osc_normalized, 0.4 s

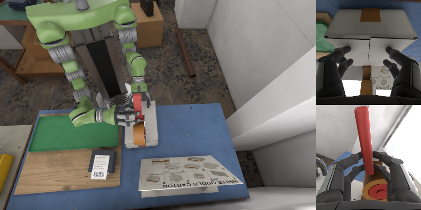R 631 28 1097, 39 92 0, 81 -34 48, 15, tips 18 -17 145, 18 14 146, -18 17 146, -18 -14 146. L 508 85 929, 55 -23 -80, 38 92 -1, 82, tips 18 49 147, 18 -49 146, -18 -48 147, -18 48 147. Base. Camera 909 -50 1713, -40 26 -88, 46 89 5

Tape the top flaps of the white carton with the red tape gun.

[-0.218, 0.093, -0.009, -0.005, -0.018, 0.011, 1.00, 0.000, 0.000, 0.000, 0.000, 0.000, 0.000, 0.000, 0.000, 0.000, 0.000, -0.008, 0.005, 0.016, 0.040, 0.097, -0.030, -0.036, 0.022, -0.17, 0.000, 0.000, 0.000, 0.000, 0.000, 0.000, 0.000, 0.000, 0.000, 0.000, 0.000, 0.000, 0.000, 0.000, 0.000]
